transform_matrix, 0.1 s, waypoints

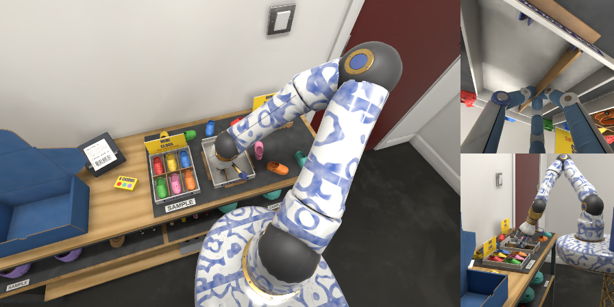R 438 36 36, 41 1 -91, 3 100 3, 0, tips 0 -10 146, 5 3 145, -6 4 146. Base. Head -17 56. Camera 8 130 732, 53 -16 -83, -29 -96 0
matrix: -0.913 0.027 0.408 0.438 0.035 0.999 0.012 0.036 -0.407 0.026 -0.913 0.036; gripper: 0.000; thumb: 0.000 -0.010 0.146; index: 0.005 0.003 0.145; middle: -0.006 0.004 0.146
base: 0.000 0.000 0.000
head: -0.299 0.978

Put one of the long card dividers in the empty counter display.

matrix: -0.913 0.027 0.407 0.438 0.035 0.999 0.012 0.035 -0.407 0.026 -0.913 0.036; thumb: 0.000 -0.011 0.146; index: 0.006 0.003 0.145; middle: -0.007 0.004 0.146
base: 0.001 0.000 0.000
head: -0.297 0.975
